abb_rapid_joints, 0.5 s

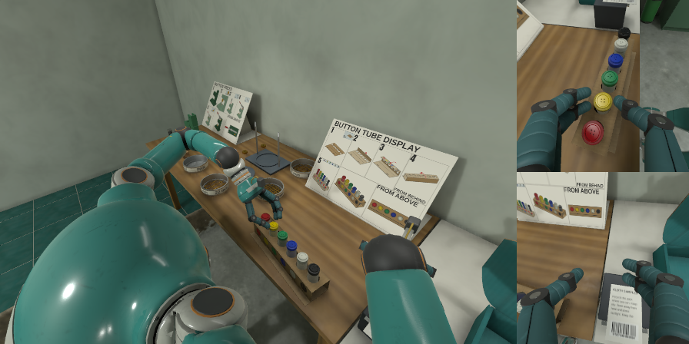R joints 97 129 -55 137 96 -48 125, 464 -341 191, 66 13 -74, 20 -98 1, 55, tips 0 -37 145, 12 36 147, -12 36 147. L joints 100 68 -57 137 -97 52 -77, 397 -13 103, 14 -69 -71, -99 -16 -4, 31, tips 0 24 146, 12 -24 146, -12 -24 147. Torso joints 348. Base. Camera 71 -423 646, 48 67 -57, 79 -61 -6
T_ROB_R: MoveAbsJ [97.4,129.0,-54.8,137.3,95.6,-48.5,124.6], vmax, fine, tool0;
T_ROB_R: g_MoveTo 55.4;
T_ROB_R: Set_thumb [0.0,-36.8,145.3];
T_ROB_R: Set_index [11.5,35.6,146.7];
T_ROB_R: Set_middle [-11.5,35.7,146.8];
T_ROB_L: MoveAbsJ [99.6,68.2,-57.5,136.6,-97.3,52.3,-77.2], vmax, fine, tool0;
T_ROB_L: g_MoveTo 31.0;
T_ROB_L: Set_thumb [0.0,23.8,145.5];
T_ROB_L: Set_index [11.5,-24.4,146.2];
T_ROB_L: Set_middle [-11.5,-24.2,146.7];
Set_torso [347.6];
Set_base [0.0,0.0,0.0];

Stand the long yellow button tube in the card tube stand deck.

T_ROB_R: MoveAbsJ [97.3,129.0,-54.9,137.3,95.5,-48.4,124.6], vmax, fine, tool0;
T_ROB_R: g_MoveTo 55.5;
T_ROB_R: Set_index [11.5,35.5,146.8];
T_ROB_R: Set_middle [-11.5,35.9,146.9];
T_ROB_L: MoveAbsJ [102.3,80.9,-51.8,136.3,-89.1,54.9,-71.8], vmax, fine, tool0;
T_ROB_L: g_MoveTo 66.2;
T_ROB_L: Set_thumb [0.0,42.0,145.5];
T_ROB_L: Set_index [11.5,-41.4,146.2];
T_ROB_L: Set_middle [-11.5,-41.4,146.7];
Set_base [-0.2,-0.2,0.0];
